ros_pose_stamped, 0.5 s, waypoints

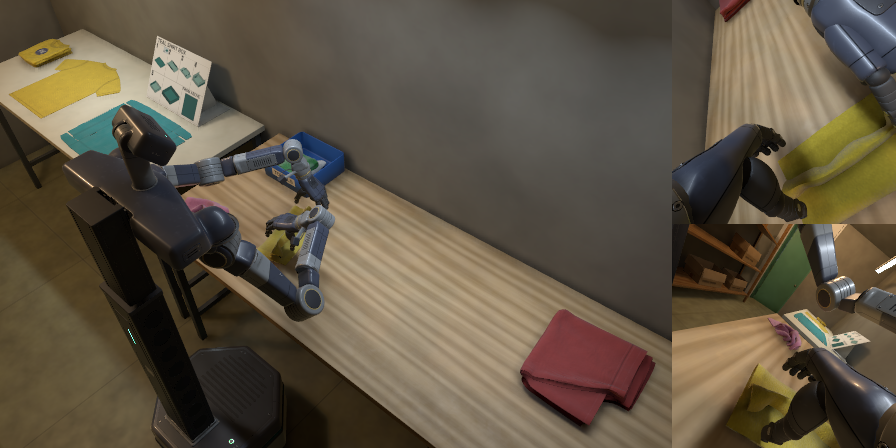R 390 -69 875, -6 29 -95, -21 93 30, 83, tips 15 -2 125, 21 96 125, 4 96 125, -13 96 122, -27 94 107. L 571 -27 875, -7 29 -95, -21 93 30, 83, tips 15 3 124, 21 -95 126, 4 -96 125, -13 -96 122, -28 -97 106. Base. Camera -460 -1228 2305, 50 52 -69, 68 -73 -6
right_pose: {position: {x: 0.3905, y: -0.0690, z: 0.8750}, orientation: {x: 0.111, y: -0.982, z: -0.151, w: 0.016}}
right_gripper: {position: 0.0830}
right_thumb: {thumb_x: 0.0151, thumb_y: -0.0023, thumb_z: 0.1247}
right_index: {index_x: 0.0210, index_y: 0.0957, index_z: 0.1254}
right_middle: {middle_x: 0.0039, middle_y: 0.0956, middle_z: 0.1252}
right_ring: {ring_x: -0.0125, ring_y: 0.0963, ring_z: 0.1216}
right_little: {little_x: -0.0273, little_y: 0.0940, little_z: 0.1074}
left_pose: {position: {x: 0.5705, y: -0.0272, z: 0.8753}, orientation: {x: 0.110, y: -0.982, z: -0.152, w: 0.018}}
left_gripper: {position: 0.0833}
left_thumb: {thumb_x: 0.0150, thumb_y: 0.0026, thumb_z: 0.1244}
left_index: {index_x: 0.0212, index_y: -0.0954, index_z: 0.1256}
left_middle: {middle_x: 0.0040, middle_y: -0.0960, middle_z: 0.1255}
left_ring: {ring_x: -0.0126, ring_y: -0.0962, ring_z: 0.1220}
left_little: {little_x: -0.0280, little_y: -0.0969, little_z: 0.1061}
base: {forward: 0.0000, left: 0.0000, turn_left: 0.000}

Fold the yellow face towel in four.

right_pose: {position: {x: 0.3929, y: -0.0776, z: 0.8630}, orientation: {x: 0.110, y: -0.971, z: -0.213, w: 0.022}}
right_gripper: {position: 0.0829}
right_thumb: {thumb_x: 0.0152, thumb_y: -0.0022, thumb_z: 0.1247}
right_index: {index_x: 0.0210, index_y: 0.0959, index_z: 0.1253}
right_middle: {middle_x: 0.0040, middle_y: 0.0953, middle_z: 0.1256}
right_ring: {ring_x: -0.0125, ring_y: 0.0957, ring_z: 0.1219}
right_little: {little_x: -0.0278, little_y: 0.0969, little_z: 0.1063}
left_pose: {position: {x: 0.5715, y: -0.0371, z: 0.8653}, orientation: {x: 0.110, y: -0.970, z: -0.216, w: 0.024}}
left_gripper: {position: 0.0831}
left_thumb: {thumb_x: 0.0151, thumb_y: 0.0025, thumb_z: 0.1245}
left_index: {index_x: 0.0212, index_y: -0.0955, index_z: 0.1255}
left_middle: {middle_x: 0.0040, middle_y: -0.0962, middle_z: 0.1255}
left_ring: {ring_x: -0.0125, ring_y: -0.0960, ring_z: 0.1218}
left_little: {little_x: -0.0280, little_y: -0.0972, little_z: 0.1066}
base: {forward: 0.0003, left: 0.0003, turn_left: 0.000}
